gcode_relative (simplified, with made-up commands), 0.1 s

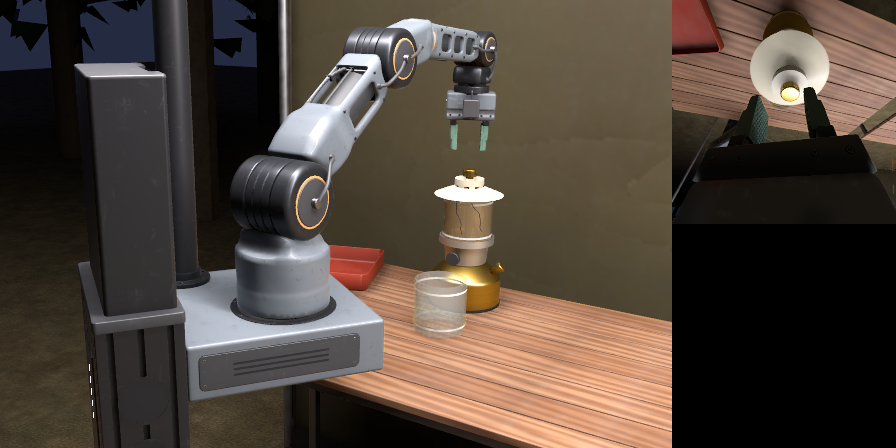R 556 319 334, -1 0 -100, 87 -49 -1, 46. Base. Camera -268 -1052 588, 35 90 -26, 93 -36 1

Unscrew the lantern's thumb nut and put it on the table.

G91 G1 X-1.0 Y-7.7 Z-5.1
